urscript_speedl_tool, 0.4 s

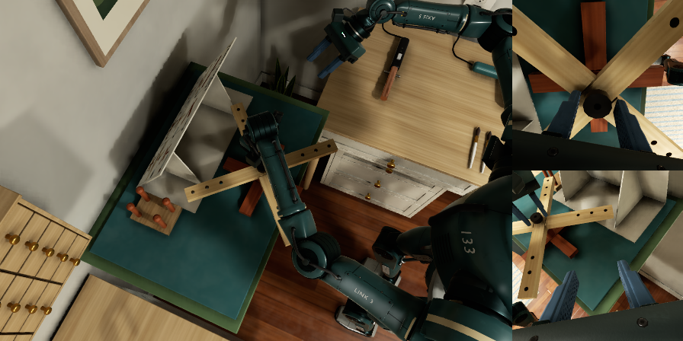R 151 900 664, -67 67 -32, -43 0 90, 51. L 1 998 414, 1 100 -2, 76 -2 -65, 43. Base. Camera 1117, -1 93 37, 100 2 0

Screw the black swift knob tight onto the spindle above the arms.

speedl(in_tool([0.000, 0.000, 0.000, 0.00, 0.00, 0.00]), a=5) # right
rq_move(138) # right
speedl(in_tool([0.000, 0.000, 0.000, -0.01, 0.00, -1.18]), a=5) # left
rq_move(245) # left
set_base([0.000, 0.000, 0.000])
